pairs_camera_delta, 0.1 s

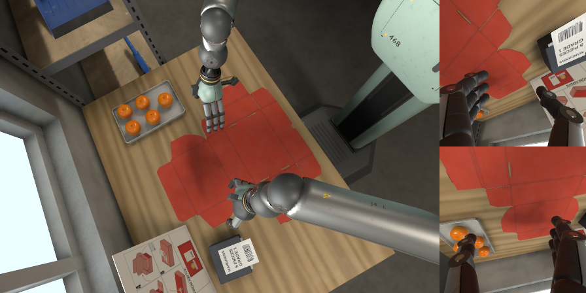R -47 -122 828, -13 51 85, 44 80 -41, 126, tips 0 -75 145, 23 74 147, 0 74 147, -23 74 147. L 45 173 732, -25 26 93, -26 91 -33, 84, tips 0 51 145, 23 -50 147, 0 -50 147, -23 -50 147. Base. Camera 1716, -11 -27 -96

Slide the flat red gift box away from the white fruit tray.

R: position x=+0 y=+0 z=+0 rotation rx=+0.1 ry=+0.0 rz=+0.0 thumb thumb_x=+0 thumb_y=+0 thumb_z=+0 ring ring_x=+0 ring_y=+0 ring_z=+0 | L: position x=+0 y=+0 z=+1 grip=+1 thumb thumb_x=+0 thumb_y=+1 thumb_z=+0 index index_x=+0 index_y=-1 index_z=+0 middle middle_x=+0 middle_y=-1 middle_z=+0 ring ring_x=+0 ring_y=-1 ring_z=+0 | base forward=-36 left=-36 turn_left=+0.0
